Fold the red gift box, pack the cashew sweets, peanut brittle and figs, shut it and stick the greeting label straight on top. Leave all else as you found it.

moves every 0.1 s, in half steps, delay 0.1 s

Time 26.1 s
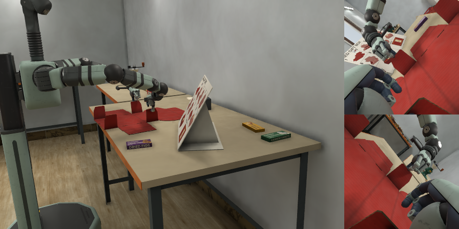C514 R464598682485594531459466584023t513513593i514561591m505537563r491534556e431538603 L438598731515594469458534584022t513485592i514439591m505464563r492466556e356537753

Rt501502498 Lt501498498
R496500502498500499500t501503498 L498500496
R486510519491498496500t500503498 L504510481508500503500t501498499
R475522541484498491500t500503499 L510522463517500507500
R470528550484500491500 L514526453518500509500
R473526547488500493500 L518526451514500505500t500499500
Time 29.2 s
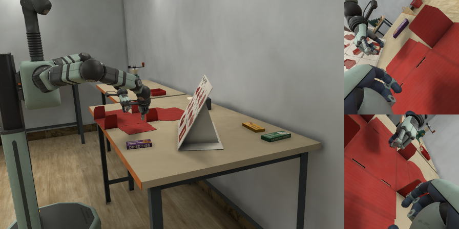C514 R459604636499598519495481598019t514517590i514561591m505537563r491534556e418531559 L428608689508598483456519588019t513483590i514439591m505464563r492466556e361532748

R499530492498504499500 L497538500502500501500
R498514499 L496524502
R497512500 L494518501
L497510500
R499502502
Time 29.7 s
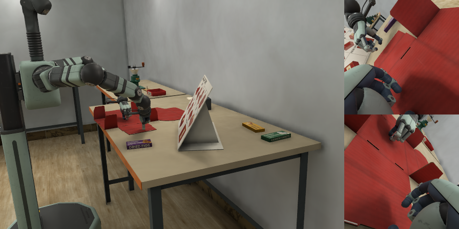C514 R459612633500599517498483599019t514517590i514561591m505537563r491534556e418533559 L427616689508598484456518588019t513483589i514439591m505464563r492466556e362535747

Lt501500502
hold
hold
L496510499t500501502
R501506498
R504522491 Lt500501503
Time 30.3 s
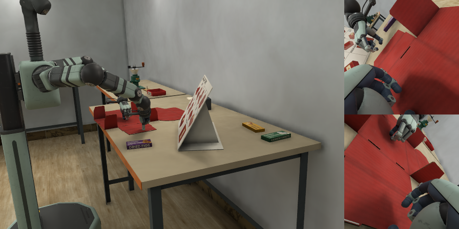C514 R459612634500599517497483599019t514517590i514561591m505537563r491534556e418533559 L428616689508598485456517588019t514482589i514439591m505464563r492466556e362535747

R506530489500498500500
R504522495
R500512500 Lt500501503
R497508500t500499501
R495508504
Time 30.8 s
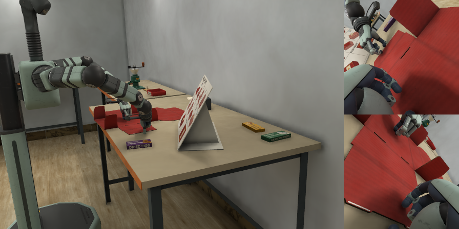C514 R460617632500599517497483598019t514518589i514561591m505537563r491534556e420535561 L427616689508598485456517588019t513483590i514439591m505464563r492466556e362535747

R493508510t500499502 Lt501502502
R490508517t500499502
R489506519
R489506514t501499502
hold
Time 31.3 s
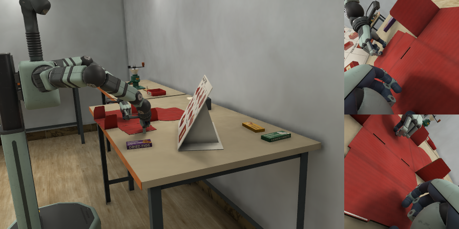C514 R459617634500599517497483599020t512516590i514561591m505537563r491534556e420535562 L428616689508599485456517588020t514483591i514439591m505464563r492466556e362535747

Rt502500502 Lt501501502
Rt503501502
Lt501500502
R491510508
R490510510t504503501
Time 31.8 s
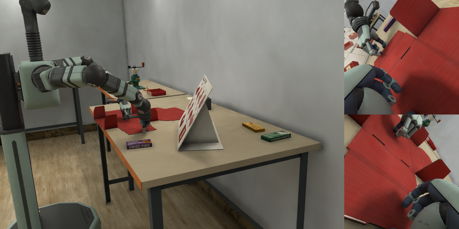C514 R459616635500599517497483599022t512515591i514561591m505537563r491534556e420535562 L428616689508599485456517588020t514483591i514439591m505464563r492466556e362535747

R489508512
R488508513t505505500
R488502513506500502500
R489492512513500502500t506507499
R490486510514500501500t507508499
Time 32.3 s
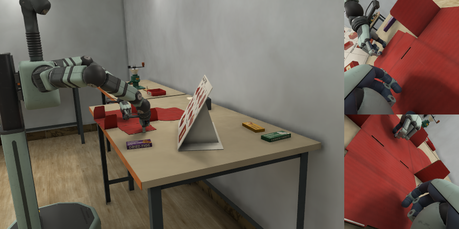C514 R459616636500598518497482598024t511513592i514561591m505537563r491534556e420535562 L428616689508599485456517588020t514484591i514439591m505464563r492466556e362535747

Rt507509498
R493492510504500501500t506510497 Lt500499502
Rt506511496
Rt505512496
Lt500498502
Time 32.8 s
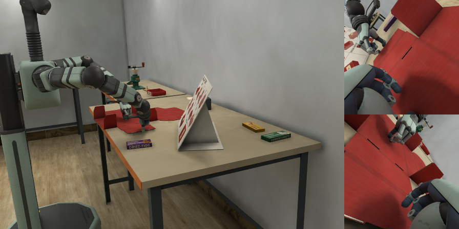C514 R458615636500597523497477597023t514513591i514561591m505537563r491534556e419536560 L428616689508599485456517588020t514484591i514439591m505464563r492466556e362534747

R490486510
R486470512500502500500
R484454518 Lt501497501
R485446521t504510498
R483442527e493486492
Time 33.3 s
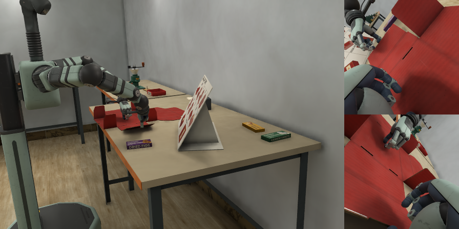C514 R457608638500597523498477597020t514516590i514561591m505537563r491534556e417533558 L428616689508599485456517588020t513484591i514439591m505464563r492466556e362534747

R481440533
R480440537t501503500 Lt501497502
R480440540t497495501
R477446545t496493502
R475452551497500500500
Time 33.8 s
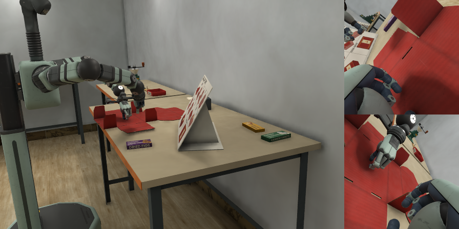C514 R452592647500597523498477597015t516521589i514561591m505537563r491534556e416528558 L428616689508599485456517588019t513483590i514439591m505464563r492466556e362534747

R473460557493500500500
R470464560488500499500
R480468540 Lt501499502
R493470512497500500500
R501468496 Lt501500502
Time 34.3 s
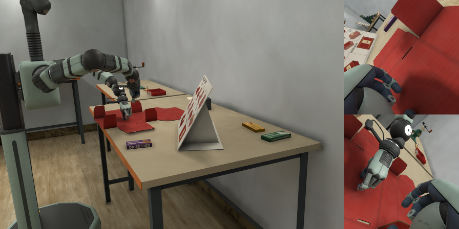C514 R446582660500599517498483598019t514517591i514561591m505537563r491534556e419520566 L428616689508598485456517588017t514481590i514439591m505464563r492466556e362534747

R502466494 L495508496
R489474519500494500500 L490478510499496502500t501500502e484494515
R473488550500488500500 L481440526497490500500
R462496569500486500500e522494554 L473418550497486498500t500501499
R457500572500486500500e523498559 L463424567498486499500
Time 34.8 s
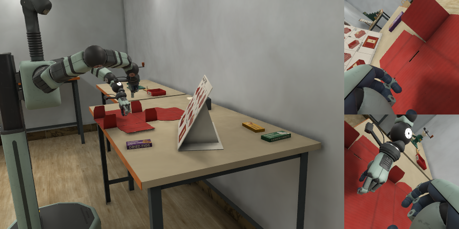C514 R443576666499599517493483598019t514517591i514561591m505537563r491534556e420516569 L425608693508598485451518586018t514482592i514439591m505464563r492466556e358531751

R457508568500486500500e522500561 L457440578500486500500
R462516564501486498500 L457452585500486500500
R466526562501486498500 L456464590500486500500
R466534559500486500500 L455474591499486502500
R467542555500486500500 L452482592499486502500
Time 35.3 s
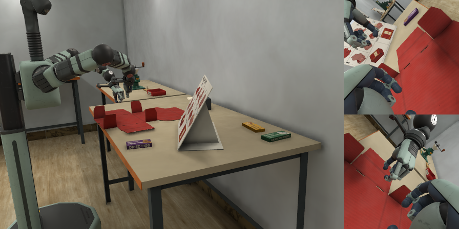C514 R432580684497599517479483596019t514517591i514561591m505537563r491534556e425516586 L414594716511598486440518578019t514483591i514439591m505464563r492466556e336522762

R470550550500486500500 L453490594502486501500
R475556541500486500500 L454500593502488501500e435514517
R479562532503486500500 L455510591500488500500
R482570524503486500500 L456524590500486500500
R485574517500486500500e508552540 L457538585502486501500
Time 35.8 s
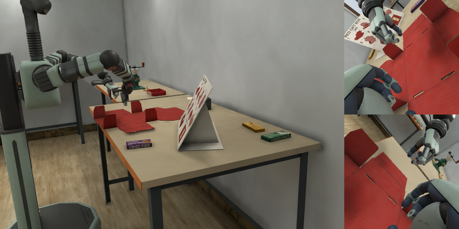C514 R425598697494599516465483592019t514517591i514561591m505537563r491534556e429525604 L401595745513598487430519568019t514483591i514439591m505464563r492466556e313525768

R489572512500486500500 L463558570502486501500
R494572505500486500500 L474576553502486501500
R496560499 L486560529502490501500
R497542498 L494532508
R498526496 L500516497
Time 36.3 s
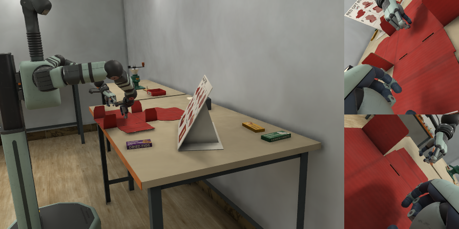C514 R423614699493599515457483589019t514517591i514561591m505537563r491534556e430534611 L395609757513598488423518561019t514483591i514439591m505464563r492466556e310531769

R498518496 L498512496
R500512497 L498508499
L500504500
hold
hold
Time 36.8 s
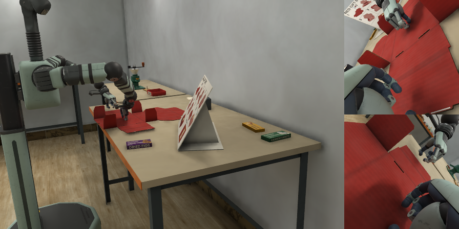C514 R424616699493599515457484589019t514518589i514561591m505537563r491534556e430536612 L395612757513598489423517562019t514483591i514439591m505464563r492466556e311532769

Rt500498502
hold
hold
Rt500498503 L501498498
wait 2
Rt499498503
hold
L502506504
Rt499498503 L504522515500502500500
L505530521
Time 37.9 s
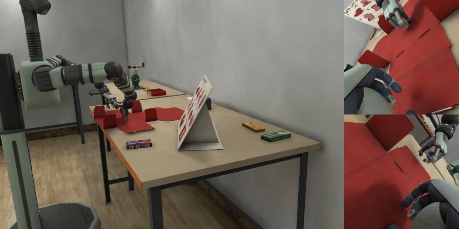C514 R423616699493599515457484589019t514517590i514561591m505537563r491534556e430536612 L395612758513598489423517561019t514483591i514439591m505464563r492466556e312533769

L503524512500502500500
Rt499498503 L503512500
L502508494
L506508489t499501501
L507506483
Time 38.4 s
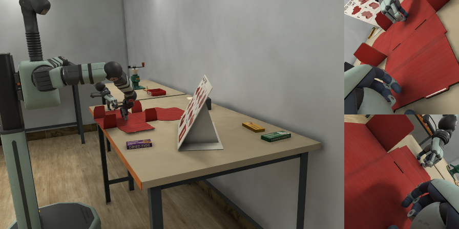C514 R423616699494599515457484589019t513517591i514561591m505537563r491534556e430536612 L396617760513598489424517563018t514482590i514439591m505464563r492466556e316534769

L507506480
L506506482t500502501
L505506484
L503504485t501501501
Rt500498502 L505498486497500498500
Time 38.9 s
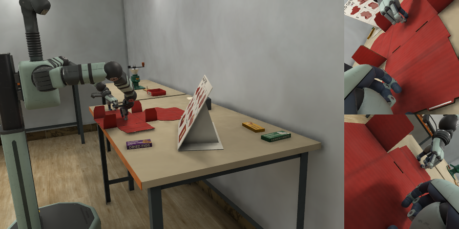C514 R423616699494599515457484589020t513517591i514561591m505537563r491534556e429536612 L398616757513599489424517562020t512484590i514439591m505464563r492466556e317534769

L503490490492500491500t503499501
L502478491490500487500t504498501
L502466491t504497499
Rt499499502 L502458487t505496499
L506450482t505495498
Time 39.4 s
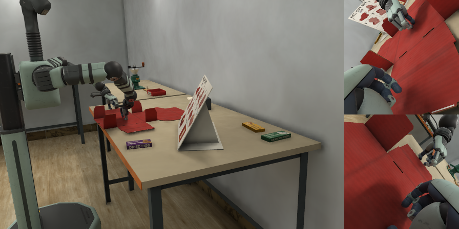C514 R423616700494599515457484589020t514516591i514561591m505537563r491534556e429536612 L398611757519597485425524561023t512487592i514439591m505464563r492466556e312533769

L509444474t505494498
L512440467
L516440462t504493498e497486498
L519440457t503495499
Rt500499502 L520442455t499500500
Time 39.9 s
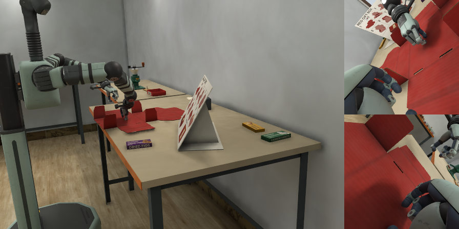C514 R423616699493599515457484589020t514517591i514561591m505537563r491534556e430536612 L401598751519597484425524562018t516482590i514439591m505464563r492466556e310529768

L522448449502500501500t497503501
L526454445504500505500
L530462440506500509500
L526466447507500508500
L513468472
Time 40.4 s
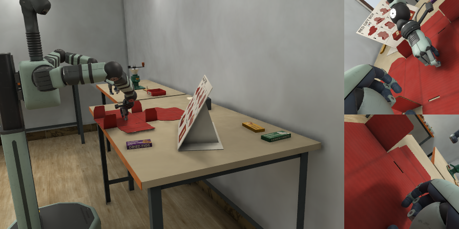C514 R423616699493599515457484589019t514517590i514561591m505537563r491534556e430536612 L407585737515598487424520562019t514483591i514439591m505464563r492466556e316521766

Rt499498502 L501468496
L496468505
R497504498500500500500 L486468499502506501500
R500482497494500498500 L461472481504516505500
R500458497488500496500 L440480463507526508500
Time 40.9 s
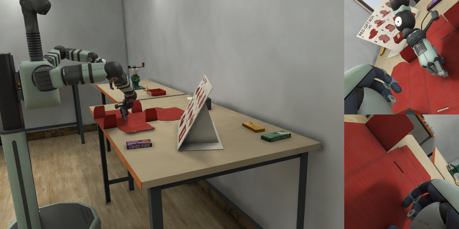C514 R423616699494599514457484589020t513517591i514561591m505537563r491534556e429536612 L407576734513599489425517564019t514483591i514439591m505464563r492466556e316517765

R497442498488500493500t501500500 L434490451510528507500
R498442493486500492500t501501499 L436500445510528507500e491494498
R498444489485500494500e489454504 L444514441510530507500
R502446484485502494500t500501499 L452528440508530506500
R505452476486502492500 L461538439508528506500
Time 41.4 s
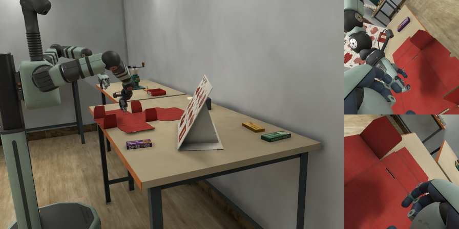C514 R423603698499600502456498590020t514516591i514561591m505537563r491534556e427523614 L391575722505600495443507582019t514483591i514439591m505464563r492466556e311514764

R504460478489500494500 L469536447507524508500
R501478486494500498500 L483520470
L496504489502504501500
hold
hold
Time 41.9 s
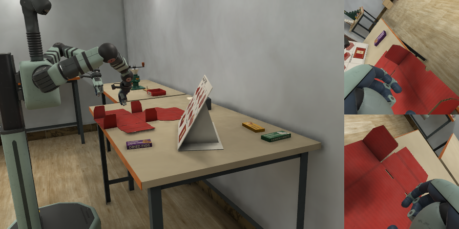C514 R424595694503600494457507590020t514517591i514561591m505537563r491534556e425515613 L384582711500600500457500590019t514483591i514439591m505464563r492466556e316512763

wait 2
R500500497
hold
L498500499
R500498497
hold
R500500497 L500498500
R499508502504500501500 L500500530498492499500
R498520506508500503500 L499504569495484496500
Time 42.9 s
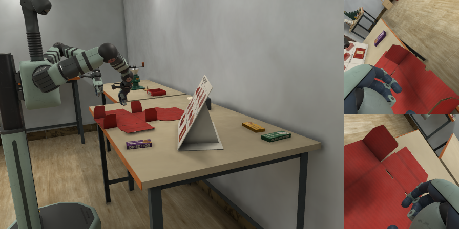C514 R425595694503600494457507590020t514517591i514561591m505537563r491534556e425515613 L385582712500600500457500590019t514483591i514439591m505464563r492466556e316512763

R497526508509500504500 L499510589494482495500
R497526508509500504500 L501516590494482495500
R498526506509500504500 L506526586495480496500
R498526506509500504500 L511534583496480495500
R500524507511500506500 L515544578496480495500
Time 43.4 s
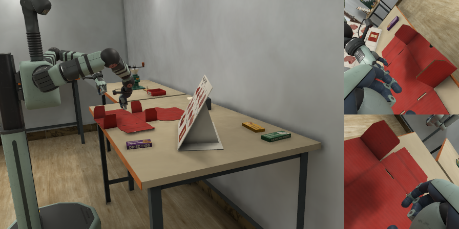C514 R424602696499600501457499590020t514517591i514561591m505537563r491534556e427522612 L386586734504600494443507582019t514483591i514439591m505464563r492466556e306520766

R498524506511500506500 L517550572495480496500
R498526506510500503500 L520558564494480495500
R498526506510500503500 L523564557495482494500
R498526506509500504500 L523570549496480495500
R498526506509500504500 L526572542496480495500
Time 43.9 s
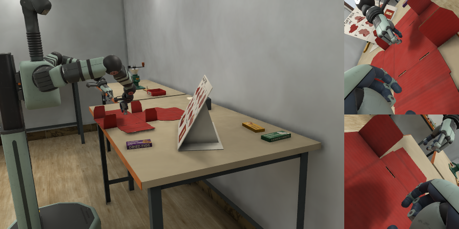C514 R424609699495599511457488589020t514517591i514561591m505537563r491534556e429530612 L391601754510599490429515569019t514483591i514439591m505464563r492466556e308527768

R498526503508500503500 L517560525498488496500
R500528500 L505544506498496499500
R497526498 L501528496500498500500
R497520498 L500518493
R498514496 L500508493
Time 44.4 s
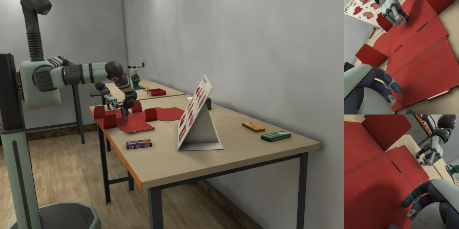C514 R424616701493598516457483589020t514517590i514561591m505537563r491534556e429536612 L396616760513598488423518562019t514483591i514439591m505464563r492466556e314534769

L502504494
L503504492
L504504491
Rt501499502 L504502491
Rt501499503 L503502490e499506502
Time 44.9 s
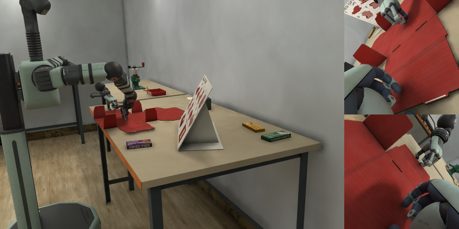C514 R424616701494599516457483589019t513518589i514561591m505537563r491534556e429536613 L396616758513598489423517562019t513483590i514439591m505464563r492466556e315534769

Re501516498 L502496491
Rt500498503 L498490496t501500501
L500482497
Rt500498503 L501476496t501500500
L501482496
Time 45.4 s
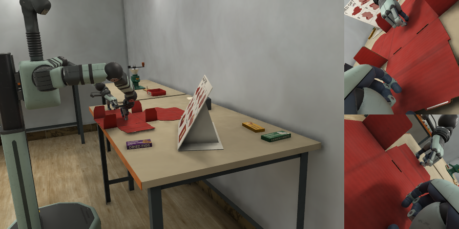C514 R424616701494599516457483589019t514518590i514561591m505537563r491534556e429537612 L397615757513598489423518562019t513483591i514439591m505464563r492466556e314534769

L501492498
hold
L500498497
Rt499498503 L500498497
hold
L504490495
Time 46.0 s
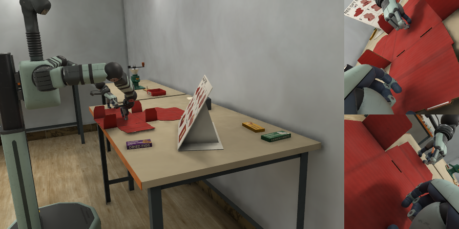C514 R424616701494599516457483589019t514517590i514561591m505537563r491534556e429537612 L397612757513598489423518562020t514483591i514439591m505464563r492466556e313533769

Rt499498503 L509480492
L511466486
L514454481t501498498
L516446475
L518442469t500498498
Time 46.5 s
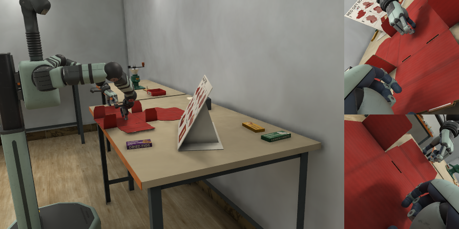C514 R423616701494599515457483589020t513516591i514561591m505537563r491534556e429537612 L399604754513598488423518562020t514484590i514439591m505464563r492466556e313529768

L519440461t499500500
L520442455
L523448452
L526456447t500500501
L530462443
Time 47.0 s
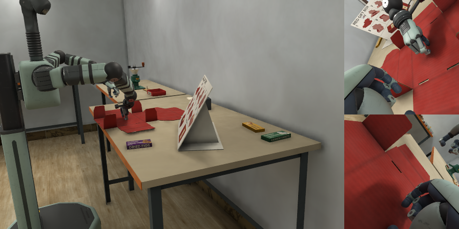C514 R424616701494599516457483589019t514517591i514561591m505537563r491534556e429537612 L404589743513598489423517562019t514483590i514439591m505464563r492466556e315522767

L530466440
L521466458e518492496
L509464484e504494498
L498464499e494488498
R498512496 L499464502500502497500
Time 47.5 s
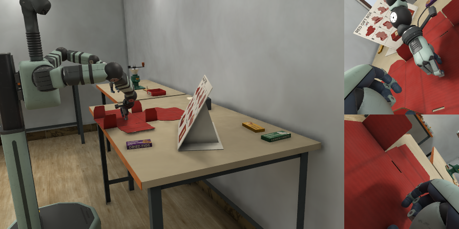C514 R424616701494599516457483589019t514517591i514561591m505537563r491534556e429537612 L409581732513599489423517562019t514483591i514439591m505464563r492466556e319519766

R505482486500504503500t500498503 L508476479500506500500
R514442471500510503500 L522486449500510500500
R526418452502514501500t501500500 L531496428500514500500
R531424431500514500500t500501498 L530500423500514500500
R537438420500514500500 L529506427501514498500
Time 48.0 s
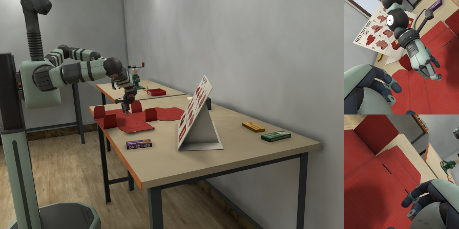C514 R427606695494599516463483592021t514515593i514561591m505537563r491534556e430530604 L413576724512598487428518567019t514483591i514439591m505464563r492466556e324515763

R542452416500514500500t500501498e489478414 L528516431501514498500
R543466412500514500500e484488414 L528526436500514500500
R545472409500514500500e481492419 L525534439500514500500
R546480407500514500500e477496423 L523542442498514499500
R546490404500512500500e475502429 L519550447498514499500
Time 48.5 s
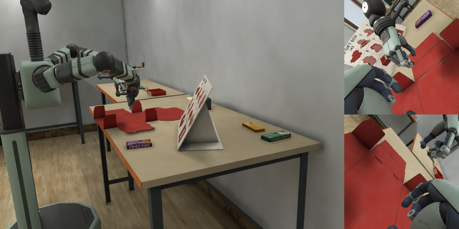C514 R439594672496599517476483596020t514517591i514561591m505537563r491534556e426523580 L421581705510599487438517576019t514483591i514439591m505464563r492466556e340515758

R546498407500512500500e475508437 L515558456500514500500
R546506407500514500500e476512445 L512562464500514500500
R544522410497516500500e478518452 L509568472500514500500
R541536414497514500500 L505570479501514498500
R536556427500514500500 L501572486500514497500
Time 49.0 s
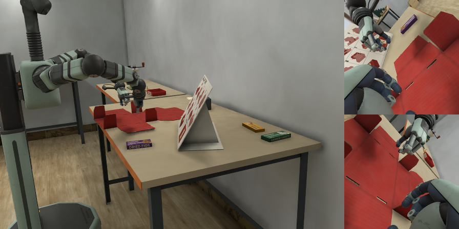C514 R452595646498598517489483598020t514517591i514561591m505537563r491534556e419525562 L426598694508598485449517584019t514483591i514439591m505464563r492466556e354524752

R526572445500514500500 L499572492498514499500
R514560468498510499500 L498560496
R504536488 L497542500500504500500
R498522499 L496528502
R497518500 L494518501
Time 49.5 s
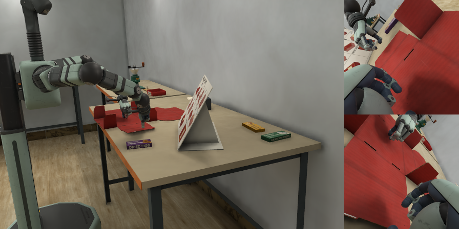C514 R459610633500599517499483599020t514517591i514561591m505537563r491534556e417532558 L427615691507598484457518589019t514483591i514439591m505464563r492466556e361534748

R497512500 L497512500
hold
hold
Lt500502502
hold
hold
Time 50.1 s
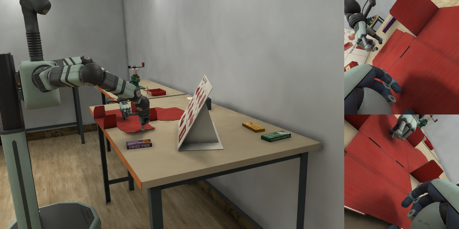C514 R459612633500599517499483599020t514517591i514561591m505537563r491534556e418533559 L427616691508598484457517589018t514482589i514439591m505464563r492466556e361534748

hold
R500498503 Lt500502503
hold
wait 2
R497514500
R496526502 Lt500502503
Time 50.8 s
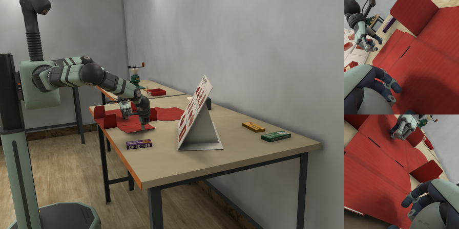C514 R459613633500599517499483599020t514517591i514561591m505537563r491534556e418534559 L427616691508598485457517589019t514483590i514439591m505464563r492466556e361534748

R495522506
R496512509
R493504512 Lt499502503
R492500514
R492500514
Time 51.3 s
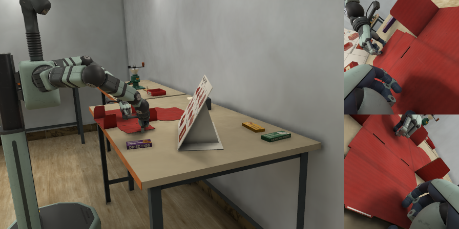C514 R458617636500599517499483599020t513517590i514561591m505537563r491534556e420535561 L427616691508598485458517589019t514483590i514439591m505464563r492466556e361534748

R494496511
R494488511504498501500
R494478511509498502500
R494468511510500500500t502502499
R493460512510500500500
